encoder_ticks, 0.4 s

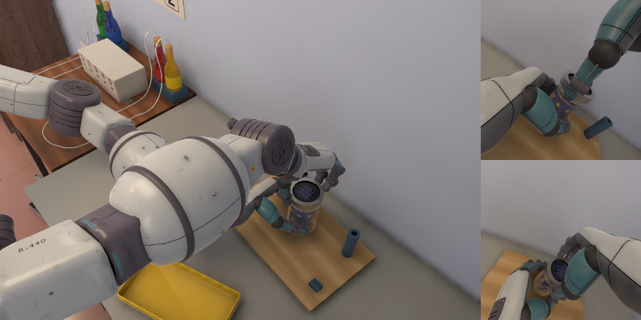R joints -33 124 63 84 84 -44 29, 921 -403 138, 6 1 -100, 99 9 6, 67, tips 21 14 153, 33 101 154, 9 102 155. L joints 104 -17 -84 54 -4 -73 161, 923 -411 51, 71 -56 -43, -62 -79 1, 57, tips 22 -24 153, 30 -100 155, 6 -104 154. Torso joints 279. Camera 588 -840 809, 26 62 -74, 92 -39 0
1669,3463,2759,3007,3005,1552,2379,67,21,14,153,33,101,154,9,102,155,3230,1850,1095,2666,2001,1219,3875,57,22,-24,153,30,-100,155,6,-104,154,279

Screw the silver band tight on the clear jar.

1681,3477,2747,3027,2929,1524,2422,52,22,26,153,33,96,154,9,96,154,3231,1850,1095,2667,2001,1219,3875,43,24,-49,148,30,-83,153,6,-96,154,278
